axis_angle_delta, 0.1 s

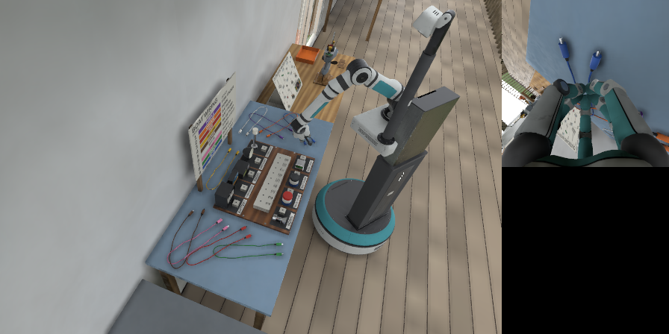R 349 384 856, 32 -51 -80, 83 56 -3, 5, tips 0 -11 145, 11 -4 145, 6 8 145, -6 9 145, -11 -4 145. Base. Camera -714 1430 2196, 55 -35 -76, -49 -87 4

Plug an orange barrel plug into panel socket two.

position: -0.2 -0.1 -0.7; rotation: 0.14 -0.99 -0.03 14.1; gripper: 0.7; thumb: 0.0 -0.2 0.2; index: 0.2 0.0 0.2; middle: 0.2 0.2 0.2; ring: -0.2 0.2 0.2; little: -0.2 0.0 0.2
